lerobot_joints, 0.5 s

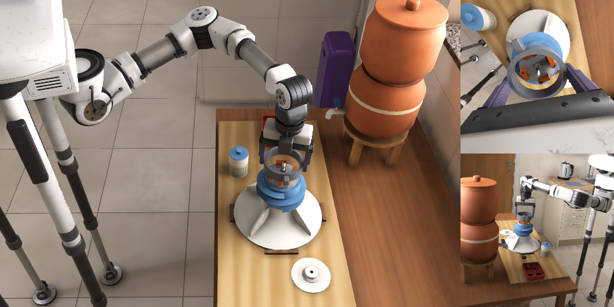R joints -22 104 86 99 75 92 -137, 687 -245 234, 0 1 -100, 87 -50 -1, 99. Torso joints 627. Camera 326 -967 1078, 20 67 -72, 96 -29 1
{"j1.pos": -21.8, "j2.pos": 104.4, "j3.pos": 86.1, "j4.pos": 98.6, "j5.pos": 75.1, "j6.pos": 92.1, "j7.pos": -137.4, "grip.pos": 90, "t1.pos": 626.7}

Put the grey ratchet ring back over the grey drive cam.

{"j1.pos": -21.8, "j2.pos": 103.7, "j3.pos": 86.9, "j4.pos": 98.8, "j5.pos": 75.9, "j6.pos": 91.2, "j7.pos": -137.5, "grip.pos": 83, "t1.pos": 626.7}
